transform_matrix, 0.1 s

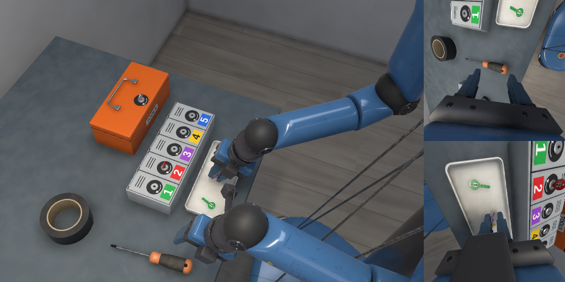R 406 -56 36, 39 2 -92, 92 -9 39, 15. L 398 175 133, 42 -6 -90, -90 7 -43, 60. Camera 303 460 992, 13 -53 -84, -96 -27 3
right matrix: 0.069 0.917 0.393 0.406 0.996 -0.086 0.025 -0.056 0.056 0.390 -0.919 0.036; gripper: 0.015
left matrix: -0.089 -0.902 0.423 0.398 -0.996 0.072 -0.056 0.175 0.020 -0.426 -0.904 0.133; gripper: 0.060

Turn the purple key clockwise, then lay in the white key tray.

right matrix: 0.069 0.917 0.393 0.406 0.996 -0.086 0.025 -0.056 0.057 0.390 -0.919 0.036; gripper: 0.020
